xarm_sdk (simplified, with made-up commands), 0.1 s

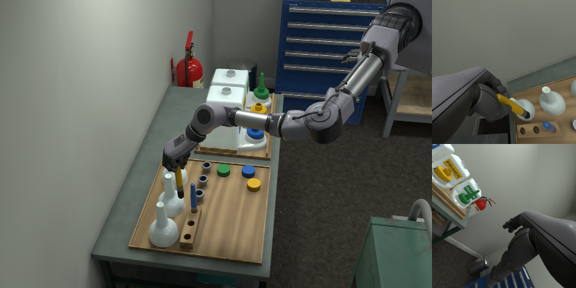R 309 -300 235, 56 -32 -77, 83 26 49, 96, tips 15 -12 123, 26 105 124, 5 106 125, -16 106 122, -40 102 103. L 431 738 301, 0 0 -100, -66 -75 0, 11, tips 15 -34 124, 22 -61 126, 5 -59 125, -12 -42 56, -27 -39 52. Base. Camera -324 1445 1234, 50 -59 -63, -77 -63 -1
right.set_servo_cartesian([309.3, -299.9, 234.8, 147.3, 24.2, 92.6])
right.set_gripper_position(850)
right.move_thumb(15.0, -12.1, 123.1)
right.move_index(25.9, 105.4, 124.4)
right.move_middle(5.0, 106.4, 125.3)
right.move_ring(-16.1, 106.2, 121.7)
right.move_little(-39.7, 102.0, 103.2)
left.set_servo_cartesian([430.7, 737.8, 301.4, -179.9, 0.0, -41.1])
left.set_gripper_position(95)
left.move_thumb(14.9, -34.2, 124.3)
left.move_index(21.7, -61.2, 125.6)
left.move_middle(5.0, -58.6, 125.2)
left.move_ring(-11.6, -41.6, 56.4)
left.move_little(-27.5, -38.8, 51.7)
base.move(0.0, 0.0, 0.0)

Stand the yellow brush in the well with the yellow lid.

right.set_servo_cartesian([309.2, -300.1, 235.2, 147.3, 24.2, 92.6])
right.move_thumb(15.0, -12.0, 123.1)
right.move_ring(-16.1, 106.2, 121.8)
left.set_servo_cartesian([468.2, 706.5, 326.7, -179.9, -0.2, -51.1])
left.set_gripper_position(0)
left.move_thumb(16.8, -49.9, 119.4)
left.move_index(20.7, -51.7, 122.6)
left.move_middle(5.0, -52.2, 122.3)
left.move_ring(-11.4, -41.1, 56.6)
left.move_little(-27.2, -38.9, 51.6)
base.move(-0.1, -0.2, 0.0)
